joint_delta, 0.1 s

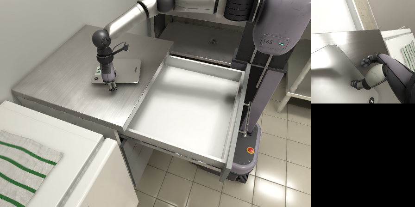R joints 96 87 69 61 -70 -68 -55, 369 -574 168, -36 -16 -92, 84 38 -39, 50, tips 12 8 105, 19 71 105, 5 71 105, -8 34 55. Torso joints 793. Camera 899 -112 810, -57 -29 -77, -40 91 -4

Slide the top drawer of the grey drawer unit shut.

R513481506494486481521501t500500500i500501500m500500500r500500500
